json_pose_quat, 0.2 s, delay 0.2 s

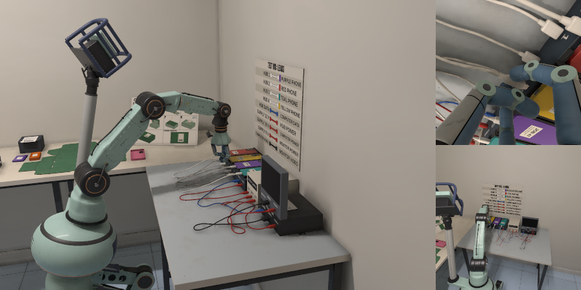R 552 171 66, -1 0 -100, 100 -3 -1, 20, tips 0 28 102, 13 3 134, -13 3 133. Base. Camera 125 -1567 710, 22 93 -30, 97 -24 -2
{"arm": {"position": [0.552, 0.171, 0.066], "rotation": [0.006, -0.719, -0.695, 0.005], "gripper": 0.020, "thumb": [0.000, 0.028, 0.102], "index": [0.013, 0.003, 0.134], "middle": [-0.013, 0.003, 0.133]}, "base": [0.000, 0.000, 0.000]}

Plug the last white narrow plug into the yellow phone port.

{"arm": {"position": [0.554, 0.170, 0.065], "rotation": [0.008, -0.720, -0.694, 0.003], "gripper": 0.005, "index": [0.001, 0.001, 0.127], "middle": [-0.002, 0.002, 0.127]}}
